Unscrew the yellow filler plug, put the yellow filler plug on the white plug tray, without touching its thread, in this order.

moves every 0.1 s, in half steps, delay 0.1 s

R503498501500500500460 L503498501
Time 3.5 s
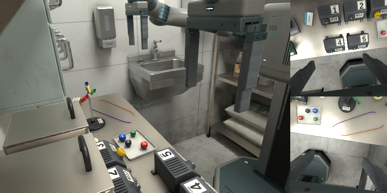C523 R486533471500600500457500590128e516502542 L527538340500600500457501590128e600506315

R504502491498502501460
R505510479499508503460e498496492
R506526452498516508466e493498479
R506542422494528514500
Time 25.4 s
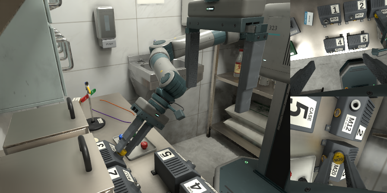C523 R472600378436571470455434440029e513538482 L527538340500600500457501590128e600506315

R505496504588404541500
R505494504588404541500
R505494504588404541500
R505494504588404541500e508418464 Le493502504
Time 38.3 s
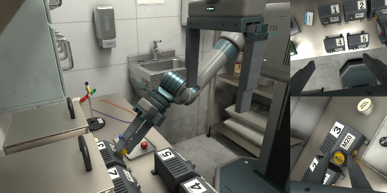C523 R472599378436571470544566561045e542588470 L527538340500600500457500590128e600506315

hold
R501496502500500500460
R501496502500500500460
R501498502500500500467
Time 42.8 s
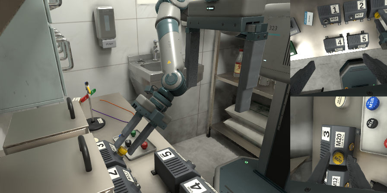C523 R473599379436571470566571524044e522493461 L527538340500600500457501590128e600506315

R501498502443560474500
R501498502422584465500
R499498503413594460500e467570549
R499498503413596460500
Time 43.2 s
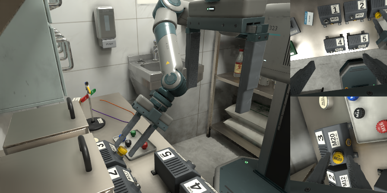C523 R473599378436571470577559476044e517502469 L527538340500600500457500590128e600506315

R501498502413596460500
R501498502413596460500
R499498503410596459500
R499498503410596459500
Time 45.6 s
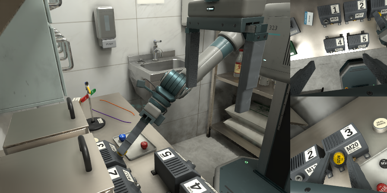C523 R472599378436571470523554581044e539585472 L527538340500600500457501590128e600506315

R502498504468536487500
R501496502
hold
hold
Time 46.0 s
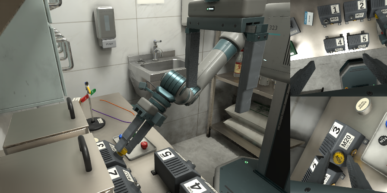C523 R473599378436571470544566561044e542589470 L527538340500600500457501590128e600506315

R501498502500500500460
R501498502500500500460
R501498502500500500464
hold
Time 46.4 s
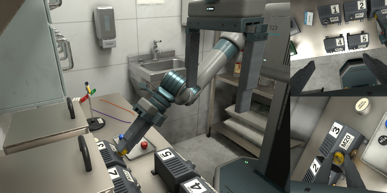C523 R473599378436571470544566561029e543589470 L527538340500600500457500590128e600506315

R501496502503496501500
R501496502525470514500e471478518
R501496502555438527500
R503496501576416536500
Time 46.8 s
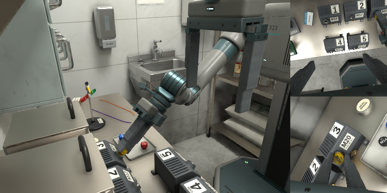C523 R473599378436571470535562571029e539586473 L527538340500600500457500590128e600506315

R503496501585406541500
R503496501587404540500e436426537
R503496501588404541500
R504496503588404541500
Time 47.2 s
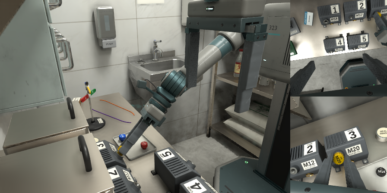C523 R472599378436571470476518595029e527574480 L527538340500600500457501590128e600506315

R504496503588404541500
R504496503588404541500
R504496503588404541500e458412511
R504496503588404541500
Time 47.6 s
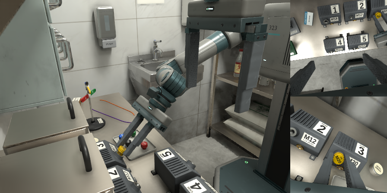C523 R473599378436570470430462560029e519560483 L527538340500600500457501590128e600506315

R504496503588404541500
R504496503588404541500
R504496503588404541500
R504494503588404541500
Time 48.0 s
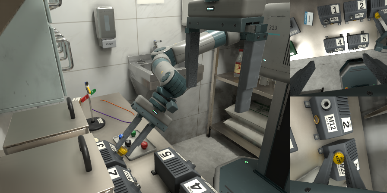C523 R473599378436571470430430485029e514545483 L527538340500600500457501590128e600506315

R505494504588404541500e486414482
R505494504588404541500
R505494504588404541500
R505494504588404541500
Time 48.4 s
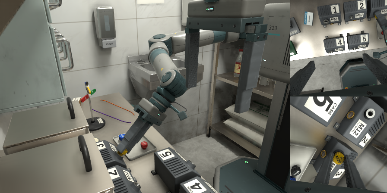C523 R473599378436571470477445420029e512530481 L527538340500600500457501590128e600506315

R504494503588404541500
R504494503588404541500e508416464 Le493502504
R504494503588404541500
R504494503588404541500
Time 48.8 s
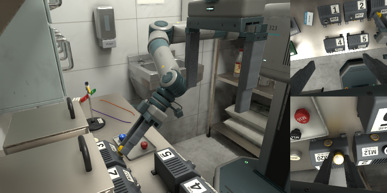C523 R473599378436571470539496408029e513515476 L527538340500600500457501590128e600506315

R505494504586404542500
R505494504588404541500
R505494504588404541500
R504494503588402541500e537428442
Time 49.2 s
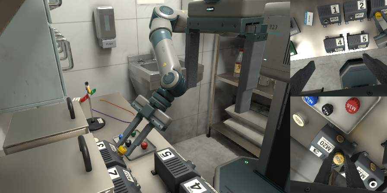C523 R473599378436571470575549456029e516502469 L527538340500600500457501590128e600506315

R504494503585406541500 Le499496503
R504494503561432529500
R502496504533466514500
hold
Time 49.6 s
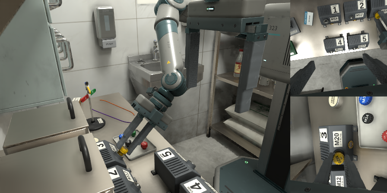C523 R473598378436571470568571521029e522492461 L528538340500600500457501590128e600506315

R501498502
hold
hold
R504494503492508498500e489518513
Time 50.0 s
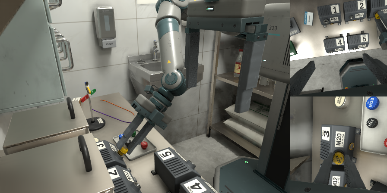C523 R473598378436571471567570525029e522492461 L527538340500600500457501590128e600506315

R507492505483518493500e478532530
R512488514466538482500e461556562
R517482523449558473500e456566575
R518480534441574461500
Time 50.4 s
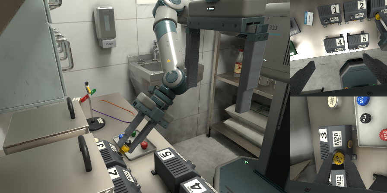C523 R475597380437572471575566498029e517499470 L527538340500600500457500590128e600506314

R517482541439582453500
R516488543443586449500
R516492546447590447500
R516496546452594444500
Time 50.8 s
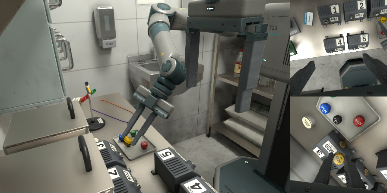C523 R478594387445580475573531440029e512505482 L527538340500600500457500590128e600506314

R515498549458598443500
R513502550464600442500e492526532
R513502550470604444500
R512504548476606447500
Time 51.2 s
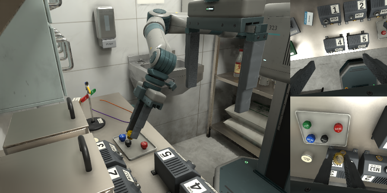C523 R480595396463591483528493404029e510510489 L527538340500600500457501590128e600506314

R510506549482608449500
R510508549486610453500e497524504
R510510549491612457500e498522501
R508512545496614463500e500520496
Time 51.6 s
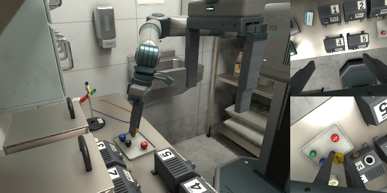C523 R481596404483598492459485410029e510514492 L527538340500600500457501590128e600506315

R508516545499614469500e500522496 Le495500503
R505520543502614474500e500524496
R505524538503614480500e500522496
R502526529502604487500e500522500
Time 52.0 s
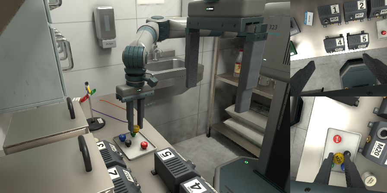C523 R482600411497600499409497459029e509517492 L527538340500600500457501590128e600506314

R501526520502590495500e500516500
R502520512501568497500
R501514506500546500500
R501506502500524500500
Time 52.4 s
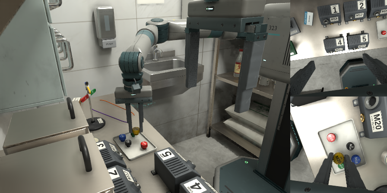C523 R482604414500600500400500503029e509519493 L527538340500600500457501590128e600506315

R501502502
hold
hold
R503510501498502501500
R503524501
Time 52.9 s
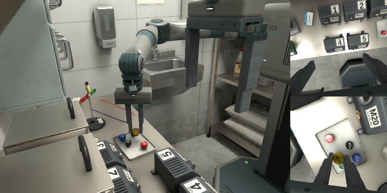C523 R482605414500600500400500508029e509520493 L527538340500600500457501590128e600506315

R504534503
R501536502
R501530502
R501520502
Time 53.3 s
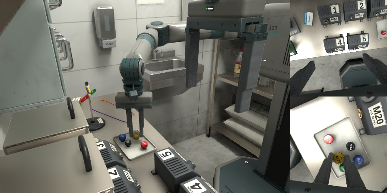C523 R482611414500600499400500508029e509523493 L527538340500600500457501590128e600506315

R503512501
hold
hold
hold
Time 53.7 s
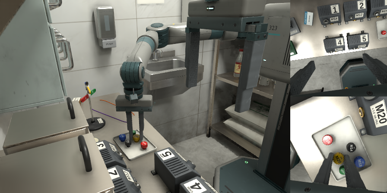C523 R482612414499600499400500508029e510524493 L527538340500600500457501590128e600506315

R503504501500500500513
hold
hold
hold
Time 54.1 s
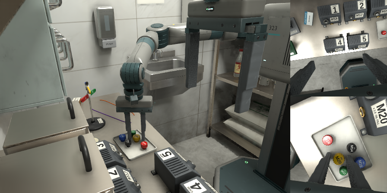C523 R482613414500600500400500508042e510525492 L527538340500600500457501590128e600506315

R501494502
R501482502
R501466502
R501440502e497464499
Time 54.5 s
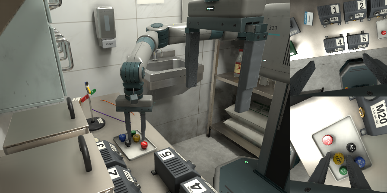C523 R482611414499600499400500508042e509523493 L527538340500600500457501590128e600506315

R504416503
R504392503
R504382503
R501392502
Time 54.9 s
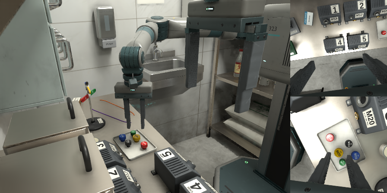C523 R482594414499600499400499509042e509514495 L527538340500600500457501590128e600506315

R503414501
R503448501e502474492
Re502486490
hold
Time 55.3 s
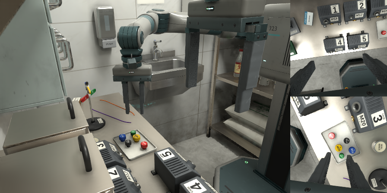C523 R482583414499600499400500508042e510507495 L527538340500600500457501590128e600506315

R501498502
hold
hold
hold
